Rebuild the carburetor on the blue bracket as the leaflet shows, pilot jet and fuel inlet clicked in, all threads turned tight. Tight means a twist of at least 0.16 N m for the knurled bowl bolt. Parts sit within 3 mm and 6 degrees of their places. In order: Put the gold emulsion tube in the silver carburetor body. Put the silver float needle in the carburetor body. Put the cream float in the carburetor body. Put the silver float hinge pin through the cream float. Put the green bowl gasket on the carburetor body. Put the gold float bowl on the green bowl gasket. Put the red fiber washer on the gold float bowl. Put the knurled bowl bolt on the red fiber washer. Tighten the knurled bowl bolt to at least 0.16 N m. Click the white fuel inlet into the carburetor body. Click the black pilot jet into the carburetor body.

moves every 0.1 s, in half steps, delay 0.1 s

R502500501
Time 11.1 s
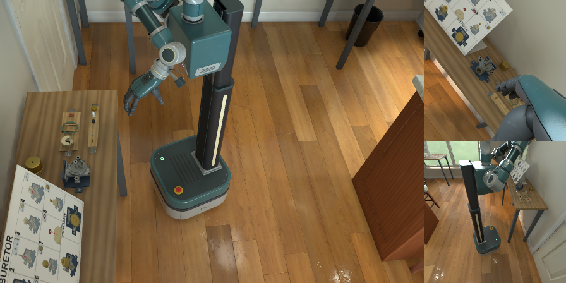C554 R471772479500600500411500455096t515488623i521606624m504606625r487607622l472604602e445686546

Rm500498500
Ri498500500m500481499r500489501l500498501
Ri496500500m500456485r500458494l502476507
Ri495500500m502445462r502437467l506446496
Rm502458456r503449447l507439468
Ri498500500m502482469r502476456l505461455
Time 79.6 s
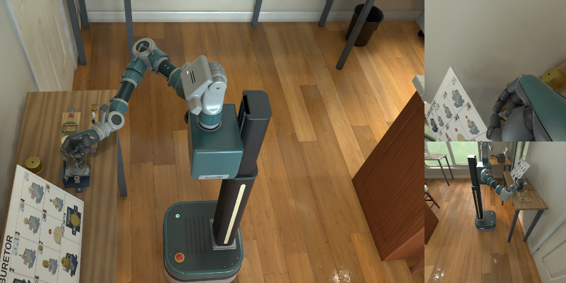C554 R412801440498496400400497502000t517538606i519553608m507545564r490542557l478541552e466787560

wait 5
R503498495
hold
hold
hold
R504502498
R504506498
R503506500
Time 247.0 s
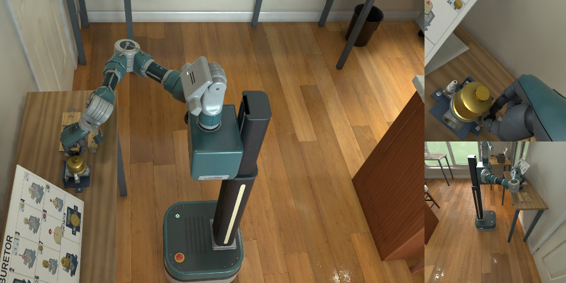C554 R411810453500600499404500472001t515535625i516558625m507544566r490541559l479541553e448774542

hold
R503504500
R501510498
R501514498
R502512497
hold
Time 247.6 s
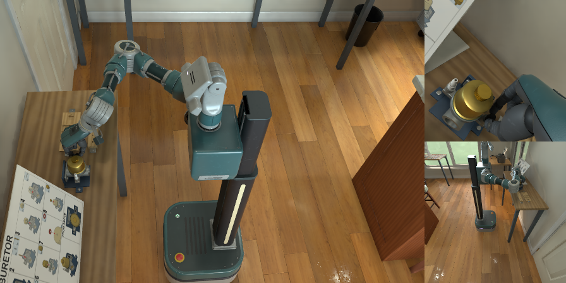C554 R411813453500600499404499472001t515535625i516558625m507544566r490541559l479541553e449775542

hold
R501500498
hold
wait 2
R503504500t502511496i501491497m500500501
R503508500t502515495i502487496m500500499r499501499l500500499
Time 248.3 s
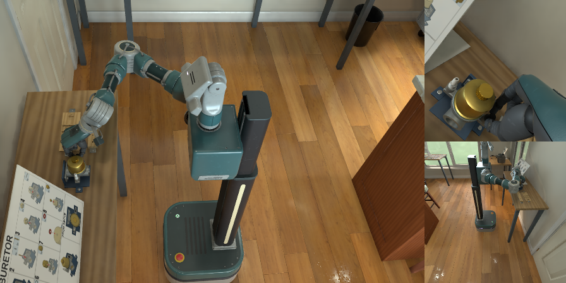C554 R411813453500600499404499472001t515535625i516558625m507544566r490541559l479541553e449776542

R504512498t502515495i502486495m500500498r499501498
R501514498m500500497l500501498
R501518498t502517494i503483493r500501498
R501520498t503521492i504480492
Rt503524490i504478490r500501499
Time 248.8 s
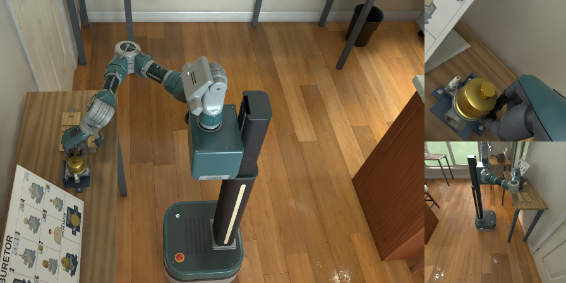C554 R411815453499600499404498472000t515536624i516557625m507544564r490542557l478542552e449777542

Rt504526489i503476489m500501499
R501514498t503529487i500475487
Rt505530486i503474486
Ri505476487
hold
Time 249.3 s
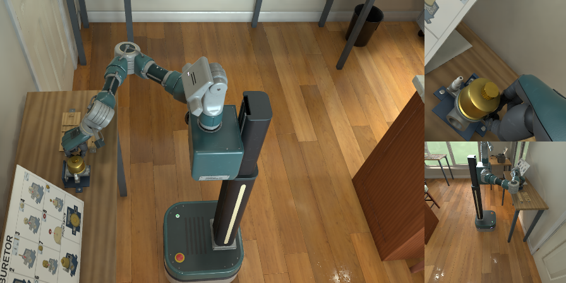C554 R411815452499600499404499471000t515537624i517554624m507545563r490543556l478542551e448777542

hold
Rt501527487
hold
R501502506
R503496507
R501488506
R501482506503502500500t500527487
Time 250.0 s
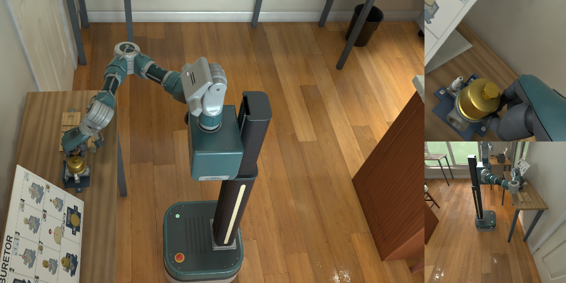C554 R411815452500600499404499471000t519540623i517553624m507545563r490543556l478542551e449777542

Rt499525488i505475487
hold
R501486506t499524488i505474486
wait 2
R500492503
R502498501t498522489i504474486
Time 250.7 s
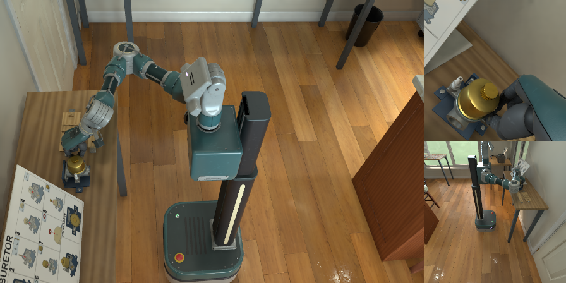C554 R411815452501600500404500471000t520543622i517554625m507545563r490543556l478542551e448776541

Rt498514493i503482491m500500502r500499502l501499501
Rt496497499i500498498m500498507r500497504l500499503
R500498503t495486502i498510501m500499507r500498508l501497506
Rt495485502i499512501m499499508r500499507l501498506
Rt494484502i498512501l500499505
